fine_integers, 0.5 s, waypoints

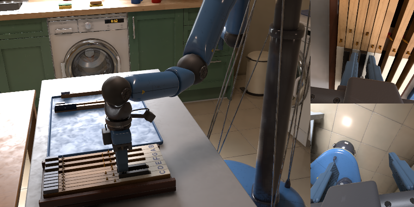R 221 -519 55, 0 0 -100, -48 -88 0, 94. L 295 684 72, 0 0 -100, 51 -86 0, 19. Base. Camera -57 1472 658, 27 -86 -42, -96 -29 -2
22092,-51896,5537,-30436,7703,7,9400,29545,68386,7240,30296,8234,-59,1857,0,0,0

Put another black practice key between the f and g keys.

22098,-51928,5536,-30435,7702,6,9400,37579,59950,8750,31456,-232,-50,1857,0,-3,-1
